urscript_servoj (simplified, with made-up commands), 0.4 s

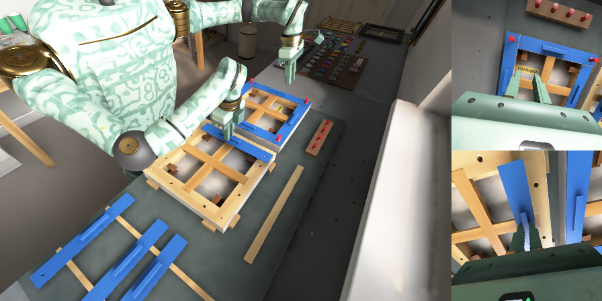R joints 81 1 -70 89 121 -139 -46, 459 51 86, 0 0 -100, 1 100 0, 11. L joints 96 67 -74 105 120 -112 73, 523 367 163, 22 0 -98, -1 -100 0, 26. Torso joints 254. Base. Camera 720 -350 562, -36 54 -76, 82 57 1
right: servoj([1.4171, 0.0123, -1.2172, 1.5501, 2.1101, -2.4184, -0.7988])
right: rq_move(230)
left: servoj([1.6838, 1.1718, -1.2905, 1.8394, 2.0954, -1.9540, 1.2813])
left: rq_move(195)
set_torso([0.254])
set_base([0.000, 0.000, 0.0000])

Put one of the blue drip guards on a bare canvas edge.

right: servoj([1.4129, -0.0068, -1.2171, 1.5273, 2.0954, -2.4144, -0.8076])
right: rq_move(255)
left: servoj([1.6830, 1.1727, -1.2901, 1.8392, 2.0952, -1.9531, 1.2800])
set_base([0.000, 0.000, 0.0004])
